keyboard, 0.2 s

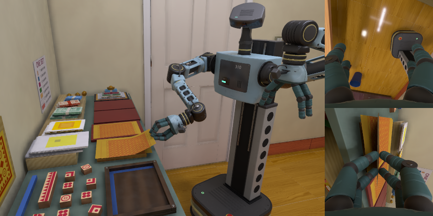R -31 455 912, -89 41 -20, -40 -91 -9, 0, tips 19 -7 132, 19 9 132, -19 7 133, -19 -9 133. L 384 237 678, 0 100 0, -53 0 85, 112, tips 19 66 131, 19 -66 131, -19 -66 131, -19 66 131. Base. Camera 472, 0 34 94, 100 -1 0

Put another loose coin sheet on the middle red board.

R> a6 r47 s1 thumb 0 -3 0 index 0 2 0 middle 0 -1 0 ring 0 3 -1
